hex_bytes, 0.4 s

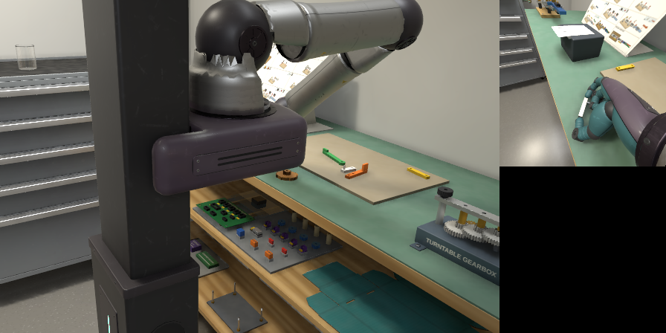R 8 452 1231, -47 88 8, 18 0 98, 29, tips 16 17 107, 16 78 107, 6 43 74, -10 40 66, -21 39 60. Base. Camera 1301, 1 36 93, 100 -4 0

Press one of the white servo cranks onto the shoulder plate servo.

800800800800800800C4C80281A7F17FF7CF7F77F97FF7ED8008007F37F87FE7F0800800800
